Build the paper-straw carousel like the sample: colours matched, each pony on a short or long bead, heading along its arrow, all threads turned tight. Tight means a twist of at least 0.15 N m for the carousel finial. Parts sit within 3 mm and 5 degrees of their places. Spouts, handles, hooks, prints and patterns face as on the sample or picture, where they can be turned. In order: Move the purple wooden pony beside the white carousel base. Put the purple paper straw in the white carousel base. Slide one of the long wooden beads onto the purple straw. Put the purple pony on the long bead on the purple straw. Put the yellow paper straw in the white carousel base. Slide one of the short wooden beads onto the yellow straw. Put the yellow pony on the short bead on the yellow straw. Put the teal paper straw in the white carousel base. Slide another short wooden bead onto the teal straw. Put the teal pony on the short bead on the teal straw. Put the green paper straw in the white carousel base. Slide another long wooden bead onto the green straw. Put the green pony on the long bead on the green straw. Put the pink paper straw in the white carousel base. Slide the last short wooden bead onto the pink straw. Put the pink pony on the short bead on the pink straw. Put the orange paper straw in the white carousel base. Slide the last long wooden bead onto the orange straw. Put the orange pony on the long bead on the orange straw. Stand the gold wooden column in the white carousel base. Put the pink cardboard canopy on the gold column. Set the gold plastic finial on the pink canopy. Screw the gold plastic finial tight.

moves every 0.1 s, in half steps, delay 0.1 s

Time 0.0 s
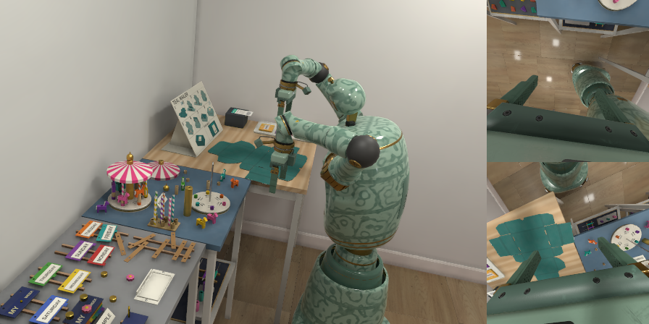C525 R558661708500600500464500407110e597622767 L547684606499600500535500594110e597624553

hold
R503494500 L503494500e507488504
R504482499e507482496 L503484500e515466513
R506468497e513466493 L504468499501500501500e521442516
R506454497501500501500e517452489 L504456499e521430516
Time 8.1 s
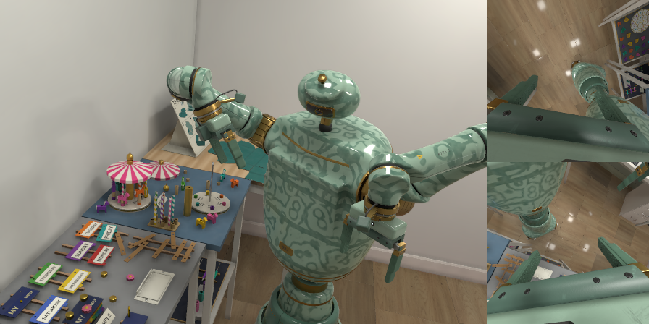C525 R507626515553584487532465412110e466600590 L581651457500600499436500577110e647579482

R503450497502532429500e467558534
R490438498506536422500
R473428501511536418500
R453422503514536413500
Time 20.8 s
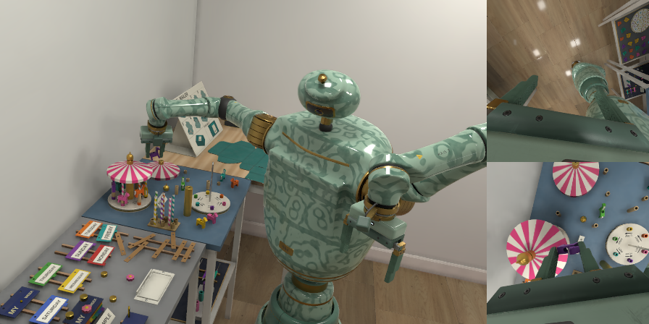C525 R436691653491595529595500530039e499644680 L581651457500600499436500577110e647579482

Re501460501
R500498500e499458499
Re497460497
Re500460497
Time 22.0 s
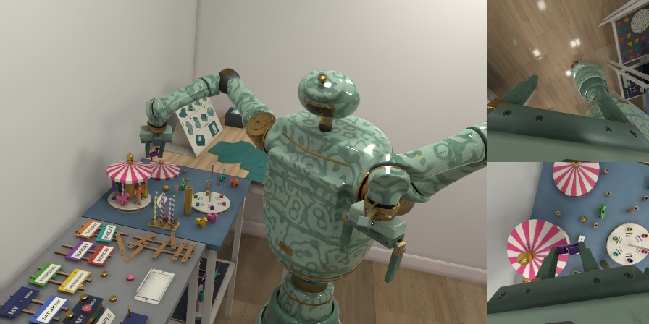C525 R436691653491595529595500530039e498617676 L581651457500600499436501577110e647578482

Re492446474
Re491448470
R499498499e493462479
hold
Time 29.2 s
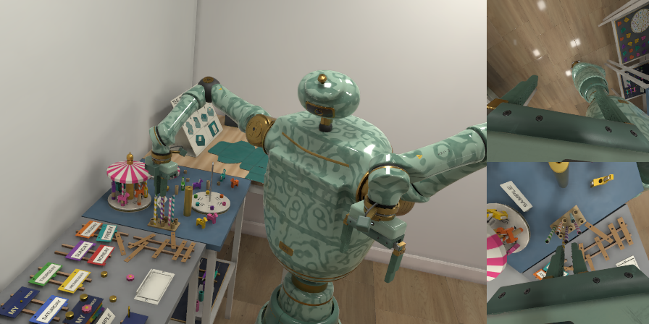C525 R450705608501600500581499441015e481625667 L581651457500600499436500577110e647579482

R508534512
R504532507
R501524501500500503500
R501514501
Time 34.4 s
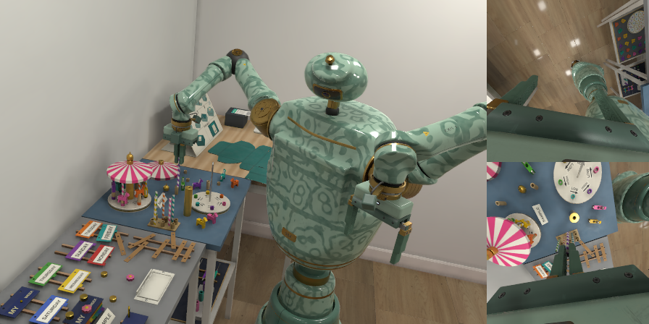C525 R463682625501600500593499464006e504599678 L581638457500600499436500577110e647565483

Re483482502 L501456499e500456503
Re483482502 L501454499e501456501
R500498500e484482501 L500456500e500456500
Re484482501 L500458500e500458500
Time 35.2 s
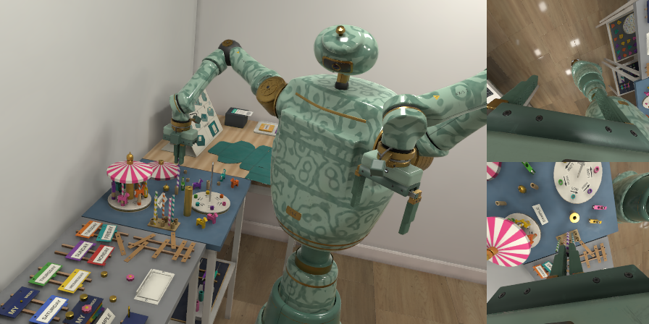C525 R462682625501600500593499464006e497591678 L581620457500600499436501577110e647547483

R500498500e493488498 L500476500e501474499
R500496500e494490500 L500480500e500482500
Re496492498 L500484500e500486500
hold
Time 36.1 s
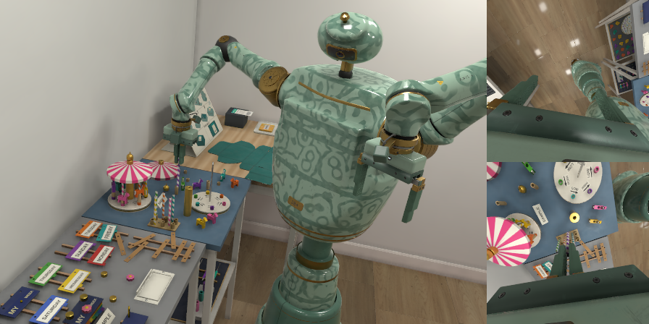C525 R462682625501600500593499464006e494588678 L581614457500600499436500577110e647540482

R507496504501498501500
R521496510501492501500
R539496518500488500500
R560498526500484500500
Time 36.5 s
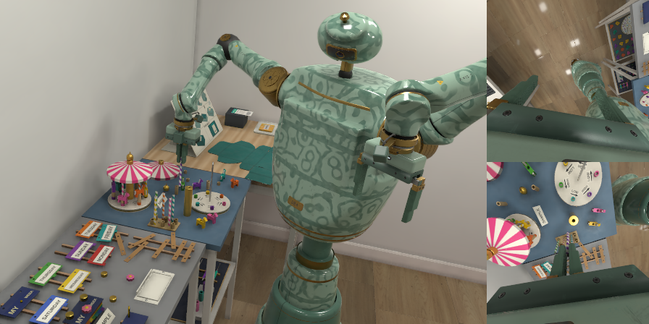C525 R465681627500600500594500467006e496587678 L581614457500600499436500577110e647540482

R577502529500480500500
R588510526500478500500
R591522524500480500500e531482509
R583546518501484499500
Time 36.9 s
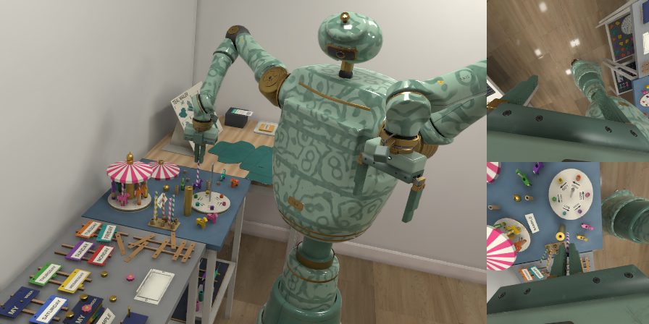C525 R482683633500600500598500481006e503579680 L581614457500600499436500577110e647540482

R568566513501488499500
R542578507499492499500
R520576503 L499498499
R507558502500498500500
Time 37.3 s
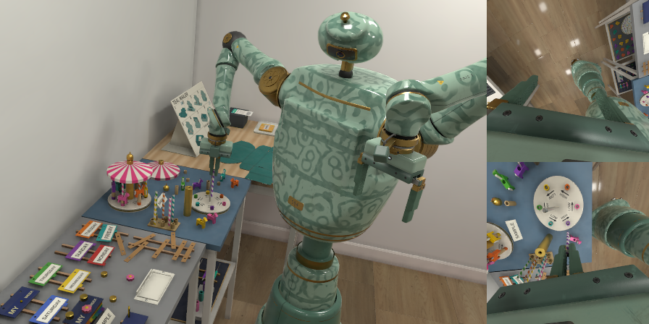C525 R494697635500600500599500488006e501584681 L581614457500600499436500577110e647540482

R503538500
R500518500
hold
hold
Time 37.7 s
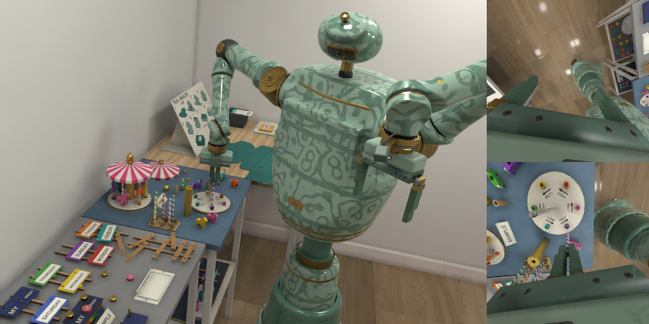C525 R494704635500600500599500489006e496591679 L581614457500600499436500577110e647540482

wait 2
R501502510501500499500
R502506520
R502508520
R501510513
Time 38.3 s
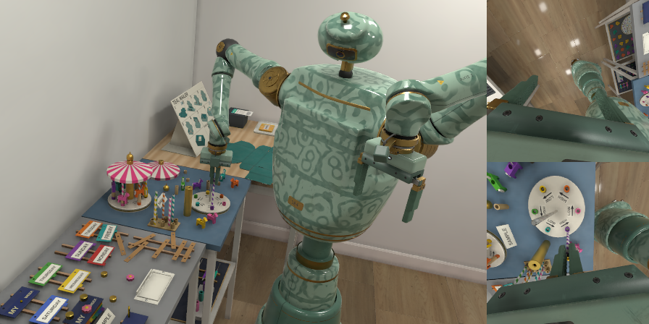C525 R495705638501600501599499489006e496591679 L581614457500600499436500577110e647540482

R501512504
R500514500 L500500500
R500514500
R500512500
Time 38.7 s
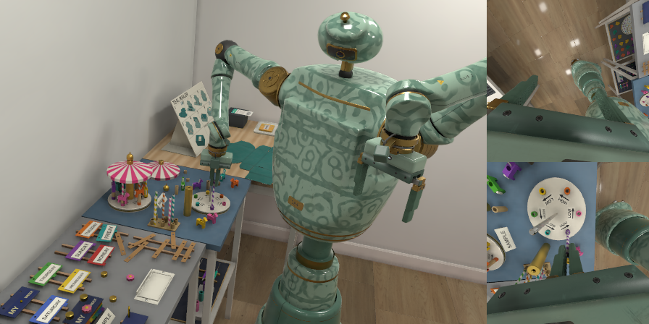C525 R495708639501600501599499489006e495592679 L581614457500600499436500577110e647540482

hold
R501502501
hold
R500500500
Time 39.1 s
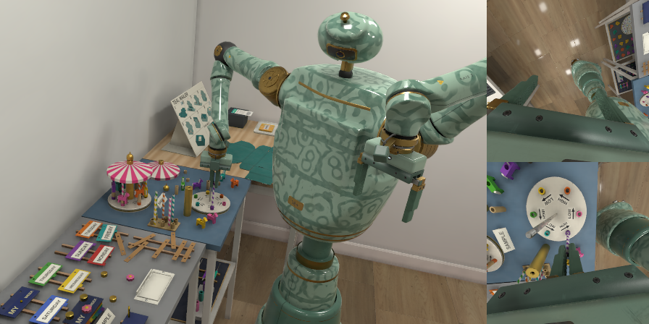C525 R495709639501600501599499489006e494594678 L581614457500600499436500577110e647540482

hold
R500506500
R500510500
R500510500
R500506500500500500508
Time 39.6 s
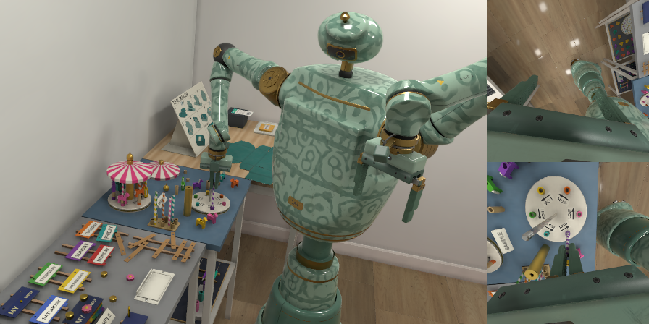C525 R495710639501600501599499489006e494595678 L581614457500600499436500577110e647540482

hold
hold
hold
hold
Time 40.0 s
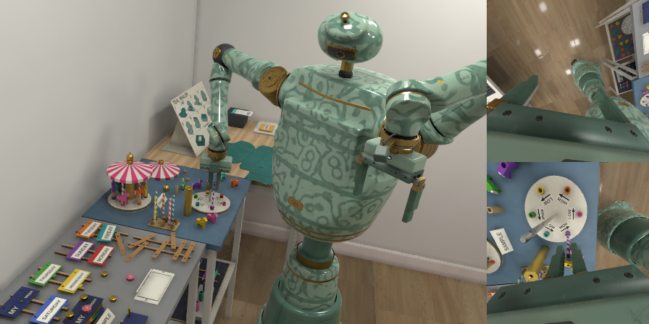C525 R495711639501600501599499489014e493595678 L581614457500600499436500577110e647540482

hold
hold
hold
hold
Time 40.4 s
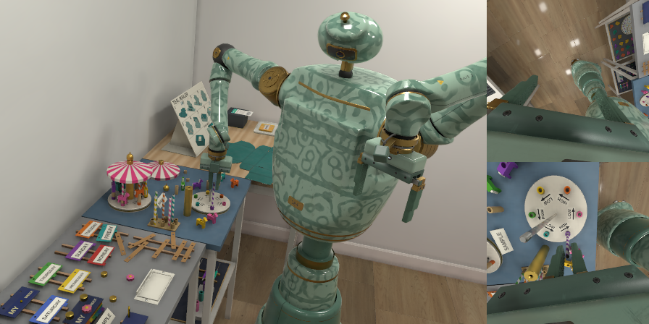C525 R495711639501600501599499489014e493595678 L581614457500600499436500577110e647540482

hold
R500488500
R500474500
R500464500
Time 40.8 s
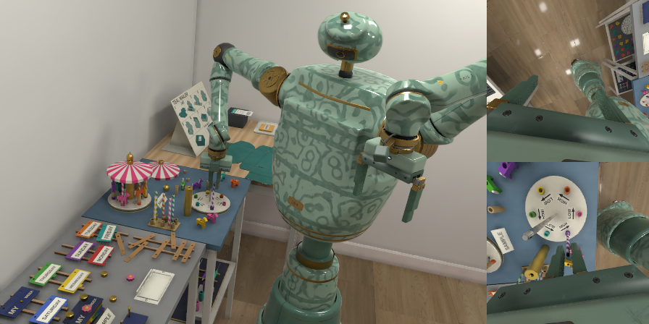C525 R495709638501600501599499489014e494595678 L581614457500600499436501577110e647540482

R499460501500500500511e527468513
R491466505503502500500
R483478511504504499500
R465490525509506497500
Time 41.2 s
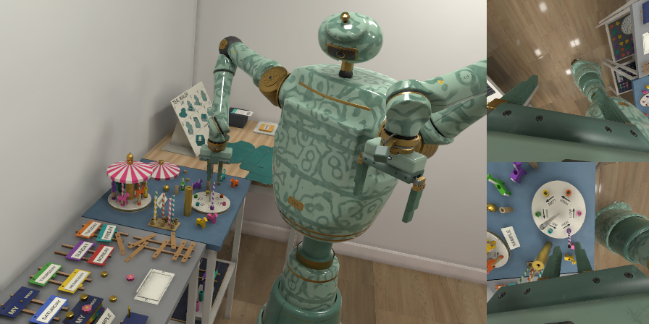C525 R493702639501600502599500488025e498589680 L581614457500600499436500577110e647540482

R448498535514510498500
R432508545520512498500
R425518549521514496500
R422530552521516496500
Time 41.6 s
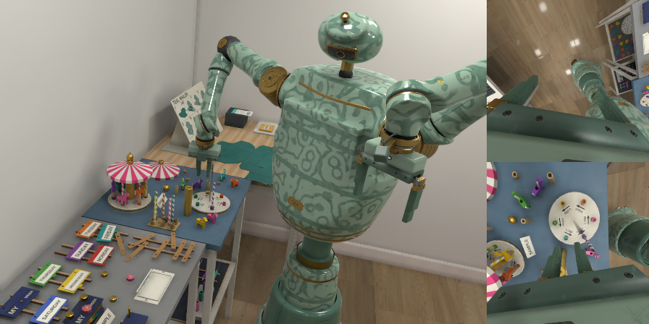C525 R482703647503599513598499481025e497588679 L581614457500600499436500577110e647540482

R425540552521516496500
R427546550520514495500
R429548548520512495500
R435548542518512496500
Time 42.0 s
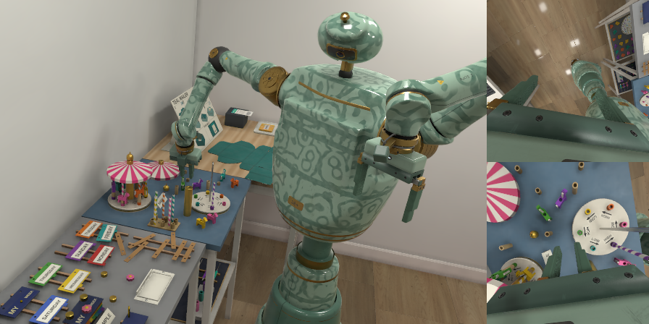C525 R466711658510596526595499470025e489598675 L581614457500600499436500577110e647540482

R448546535516510496500
R465540525511506497500
R480532514
R493522507503500500500
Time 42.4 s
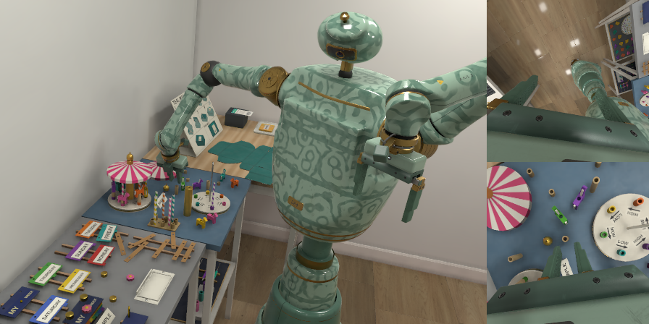C525 R456721664515593535593499464025e484610669 L581614457500600499436500577110e647540482

R499514501
R500506500
hold
hold
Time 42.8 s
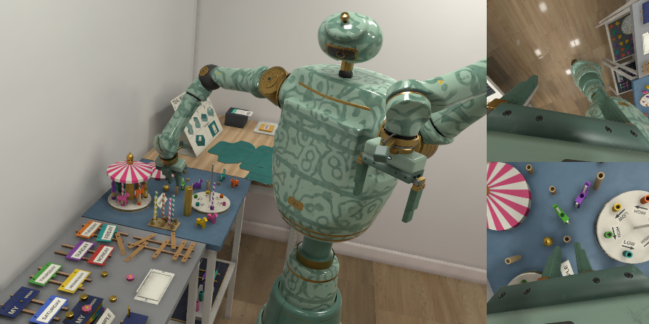C525 R456723664515592535593499464025e482613668 L581614457500600499436500577110e647540482

R507512516
R511528529
R511534526
R505532514
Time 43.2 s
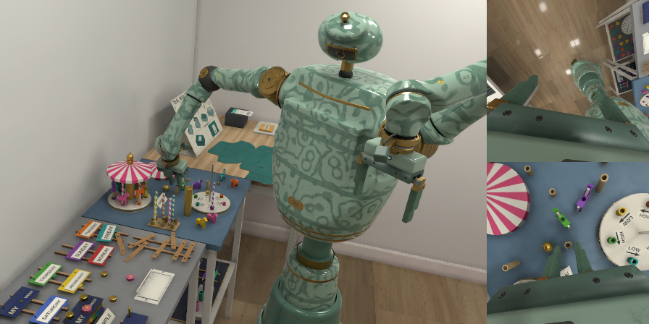C525 R457727668515592535593499464025e483614667 L581614457500600499436500577110e647540482

R501522504500500503500
R501512501
R501506499
hold
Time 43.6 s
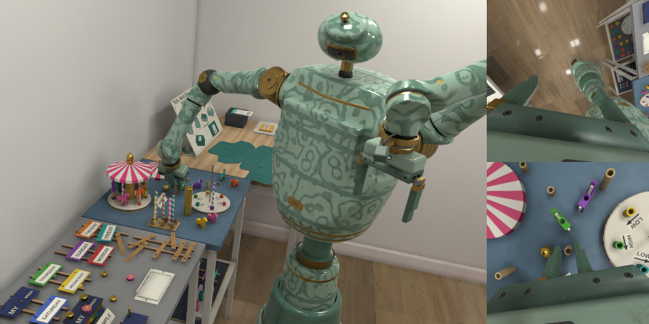C525 R457731669514593535593500464025e482617666 L581614457500600499436500577110e647540482

R500500500
R500498500500500500496
hold
hold
R500500500500500500496
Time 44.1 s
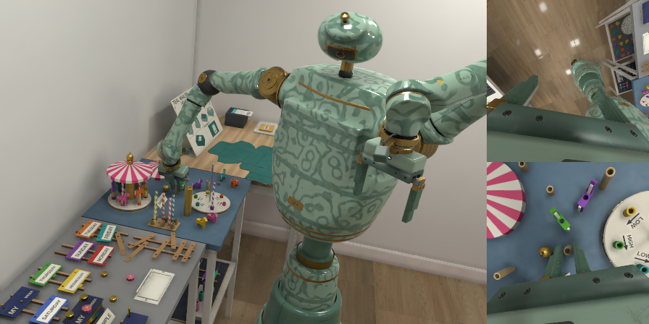C525 R458732669514593535593500464021e482618666 L581614457500600499436500577110e647540482

hold
R500500500500500500496
hold
R500498500500500500497
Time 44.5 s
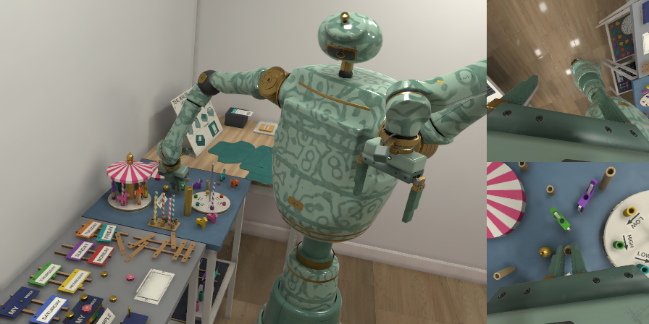C525 R457732669514593535593500464013e482618666 L581614457500600499436500577110e647540482

hold
R500498500500500500497
R500500500500500500497
R500500500500500500497
R500500500500500500497
R501500501500500500497
R501500501500500500497
R500498500500500500497
R500492500499500499497
R500486500499502499497
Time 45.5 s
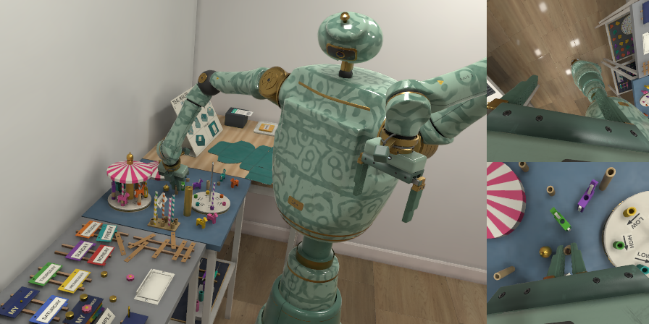C525 R457732669514592535593500464013e482618666 L581614457500600499436500577110e647540482

R503474497500502500497
R507462493500502500497
R520450481500508500497
R535442467500516500497
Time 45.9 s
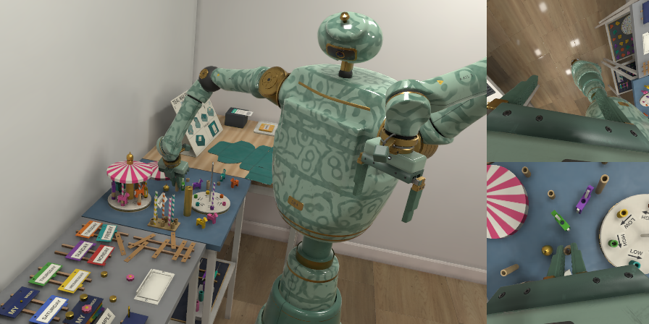C525 R458726668515593535593499463013e483614668 L581614457500600499436501577110e647540482

R549436453500522500497
R557434444500526500506
R561436439500528497500
R564436439500528497500
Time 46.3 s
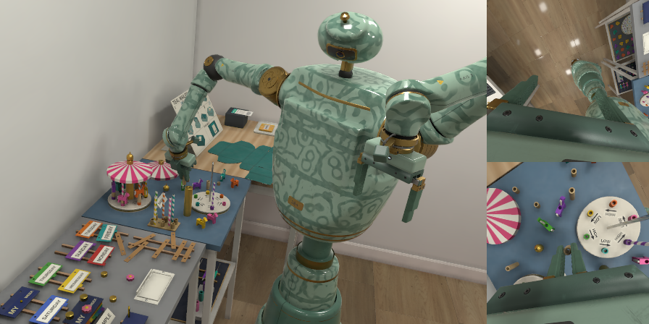C525 R467713659518593533587501450013e486604673 L581614457500600499436501577110e647540482

R564438437500528497500
R567442434500530497500e517480515
R565454435500530497500
R561464439499528499500
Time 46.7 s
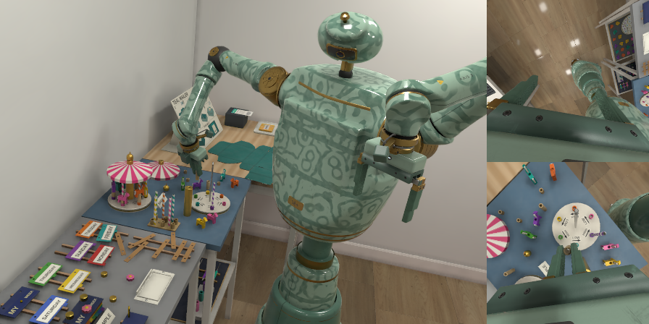C525 R480700646525593528575500433013e490597675 L581614457500600499436501577110e647540482

R548478455499522499500
R533488468499514499500
R516496485501508499500
R506498494
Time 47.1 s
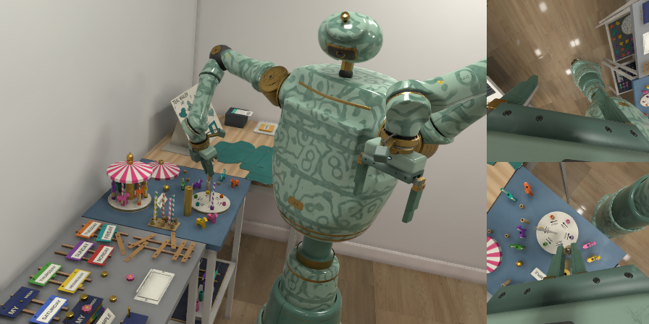C525 R491695636530593524563500423013e490597676 L581614457500600499436501577110e647540482

R500500500500500500500
hold
hold
R512502510
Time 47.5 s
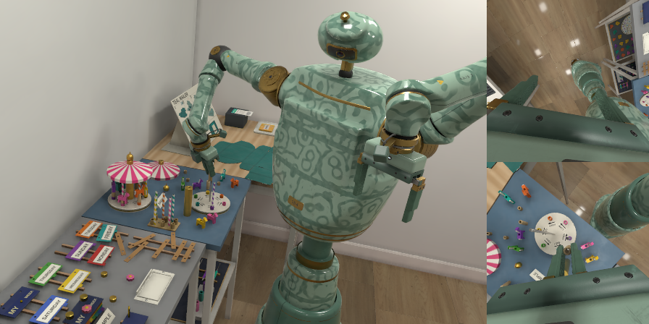C525 R491695636530592524562500422013e490597676 L581614457500600499436500577110e647540482

R523504522
R522506520
R514508512
R504510504
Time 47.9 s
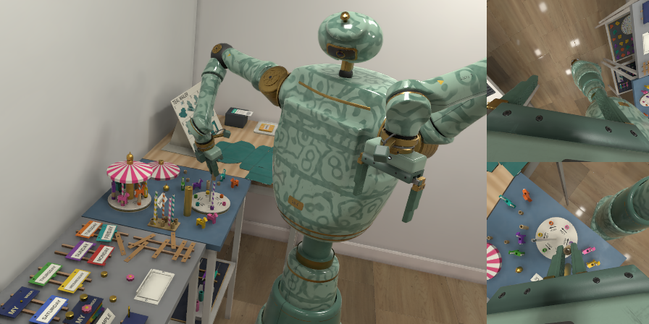C525 R495696639530592524562500422013e491595677 L581614457500600499436500577110e647540482

R501514501
R500514500
R500512500
hold
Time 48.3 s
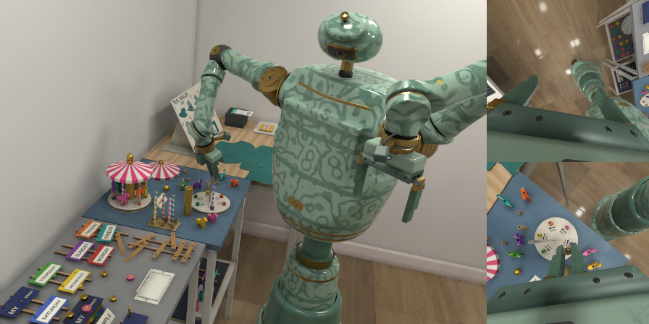C525 R495699639530592524562500422013e491596676 L581614457500600499436500577110e647540482

hold
R500500500
hold
R501502499
R501518499
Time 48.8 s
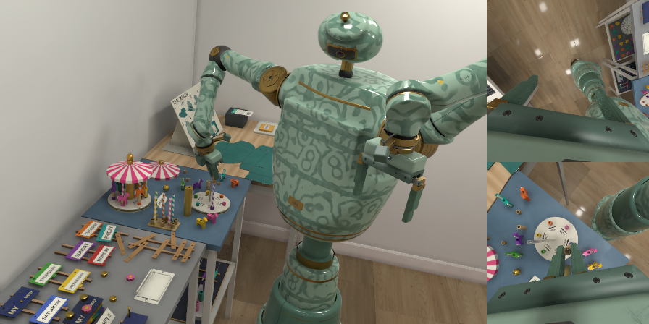C525 R495699639530592524562500422013e490597676 L581614457500600499436500577110e647540482

R500538500
R500558500
R500572500
R500576500
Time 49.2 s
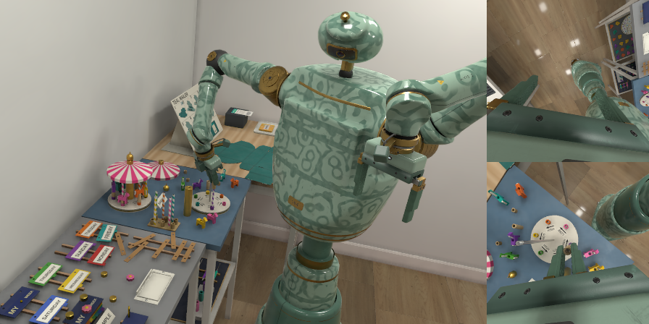C525 R495707639530592524562500422013e487602674 L581614457500600499436500577110e647540482

R500570500
R500554500
R500536500
R500522500
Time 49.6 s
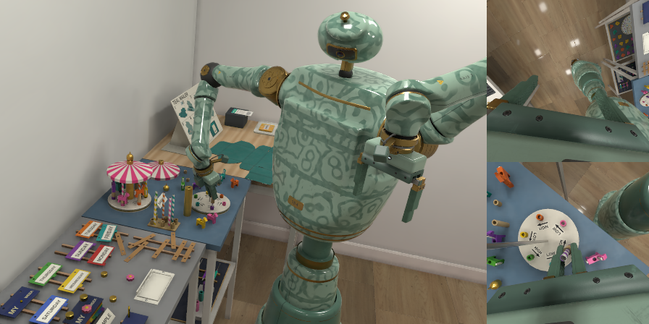C525 R495721639530592524562500422013e484612669 L581614457500600499436500577110e647540482

R500512500
hold
hold
R500500500500500500510
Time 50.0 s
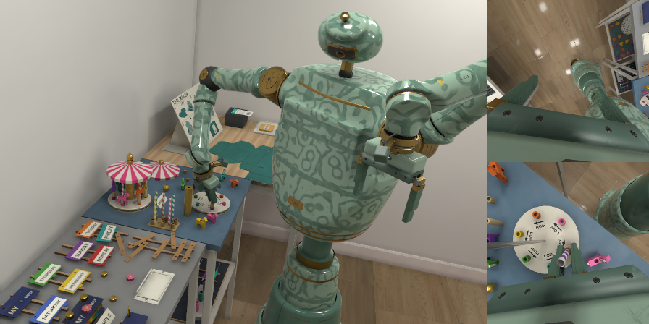C525 R495725639530592524562500422013e483615668 L581614457500600499436500577110e647540482

R500500500500500500509
hold
hold
R500496500
R500484500
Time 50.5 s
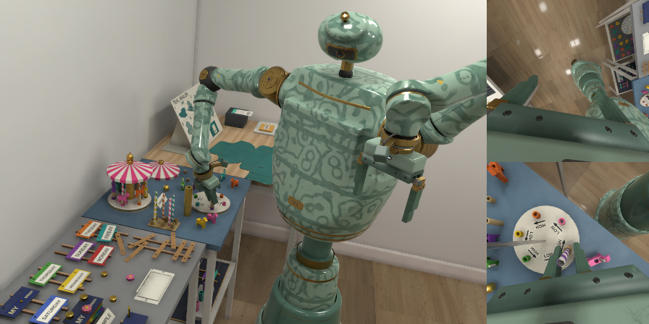C525 R495725639530592524562500422022e483615668 L581614457500600499436500577110e647540482

R501468501
R501444501
R500424500
R500412500
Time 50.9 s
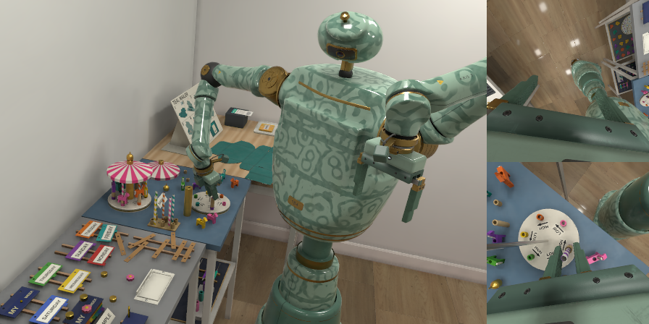C525 R495718639530592524563500422022e484610670 L581614457500600499436501577110e647540482

R501408501500500500504
R500408503
R497414508501502499500e539442527
R487432527501506499500
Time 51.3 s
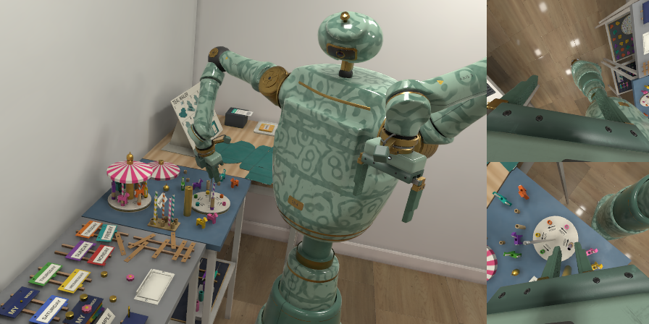C525 R495699640529593524562500422026e490596676 L581614457500600499436501577110e647540482

R478452543500508497500
R466472563499512499500
R457490574500514500500
R454502582500516500500
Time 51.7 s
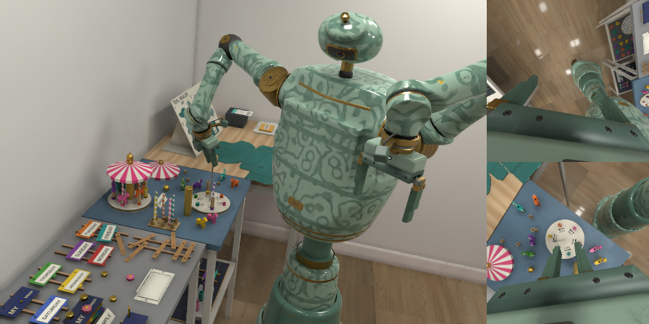C525 R490688648531592522558500418026e498586680 L581614457500600499436500577110e647540482

R454512582500516500500e513500507
R455528581500514500500
R456546575501514501500
R460560568503512500500
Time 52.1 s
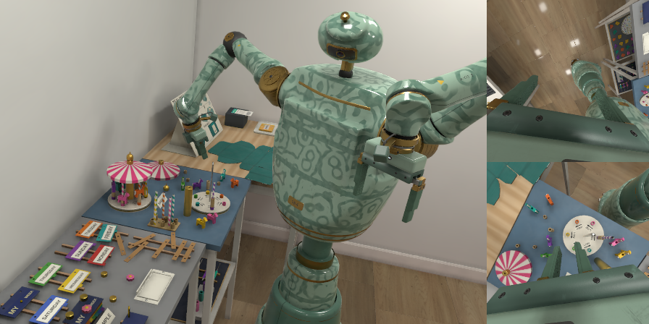C525 R481691665534592518548499412026e501585681 L581614457500600499436500577110e647540482

R464570561501512501500
R472582552501510501500
R476588542501508501500
R485586525
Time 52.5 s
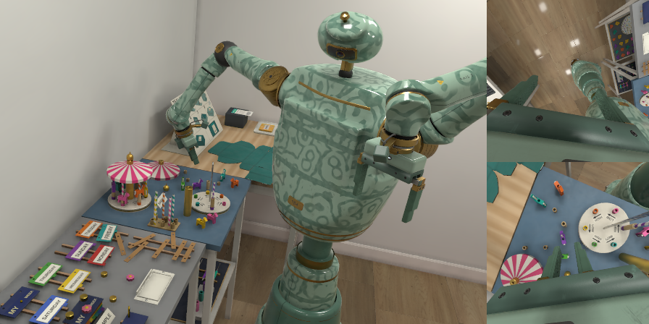C525 R473706678536592515540499408026e493595678 L581614457500600499436500577110e647540482

R494576511
R499558501
R500536500
R500516500
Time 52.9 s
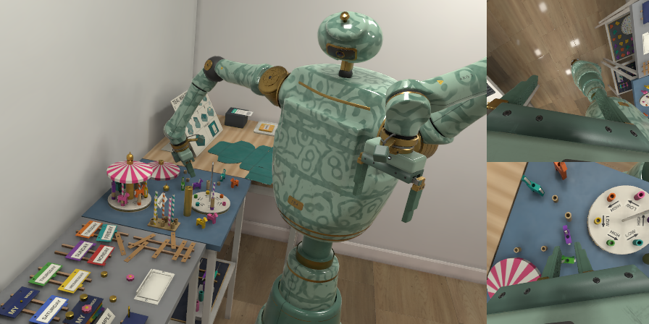C525 R471721681536592514538500408026e486607672 L581614457500600499436500577110e647540482

hold
hold
R517518506
R532534511500498500500
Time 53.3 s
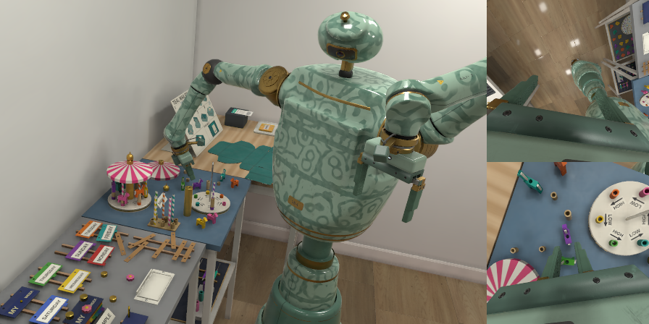C525 R471723681536592515538500408026e485609671 L581614457500600499436500577110e647540482

R529542511
R515538507
R507528502
R503516500
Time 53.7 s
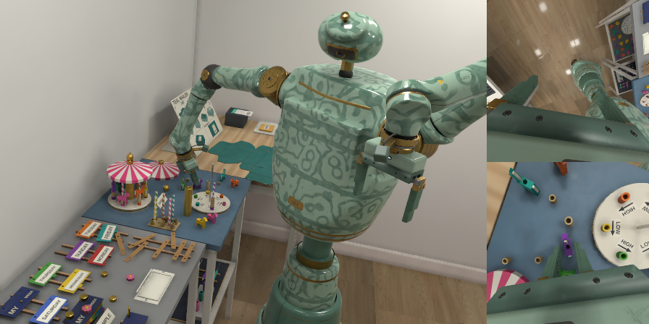C525 R476731683536592515539500408026e484614669 L581614457500600499436500577110e647540482

R500506500
hold
hold
R500500500500500500494
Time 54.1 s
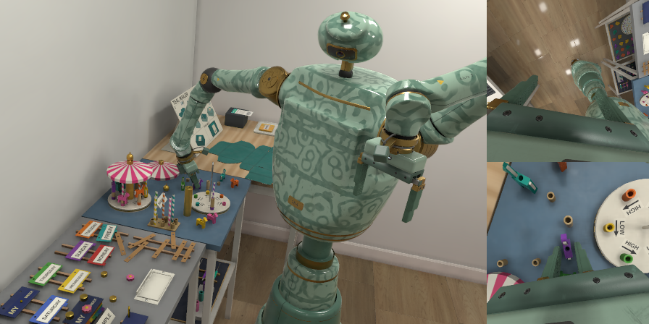C525 R476734683536592515539500408026e484616668 L581614457500600499436500577110e647540482

hold
R500500500500500500494
hold
R500498500500498500495
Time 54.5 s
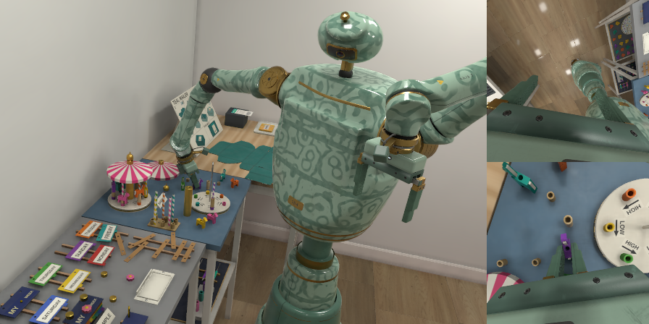C525 R476734683536592515539500408014e484616668 L581614457500600499436500577110e647540482

hold
R501500501500500500495
hold
hold
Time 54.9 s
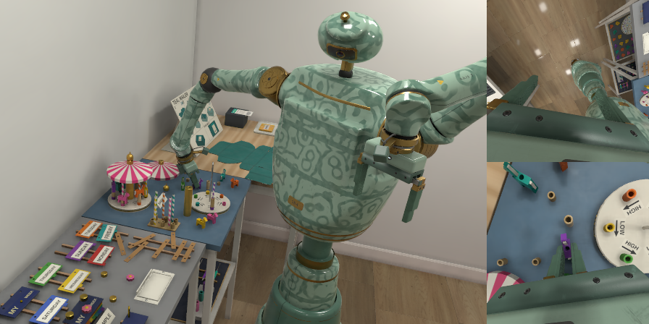C525 R476734683535592515540500408013e484616668 L581614457500600499436500577110e647540482

R500498500
hold
R500498500
R500488500
R500474500
R500450500
